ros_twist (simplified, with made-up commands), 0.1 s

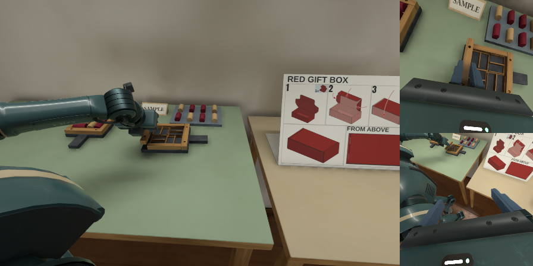R 249 -283 1215, 35 70 -62, 92 -37 10, 110. L 439 496 909, 57 37 -73, 55 -84 0, 17. Base. Head 34 34. Camera 102 50 1248, 68 47 -56, 57 -82 0

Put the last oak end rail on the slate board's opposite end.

right_twist: {linear: {x: 0.000, y: 0.000, z: 0.000}, angular: {x: 0.00, y: 0.00, z: 0.00}}
right_gripper: {position: 0.110}
left_twist: {linear: {x: -0.005, y: 0.000, z: -0.029}, angular: {x: 0.00, y: 0.00, z: 0.00}}
left_gripper: {position: 0.010}
cmd_vel: {linear: {x: 0.000, y: 0.000}, angular: {z: 0.00}}
head: {pan: 0.00, tilt: 0.00}
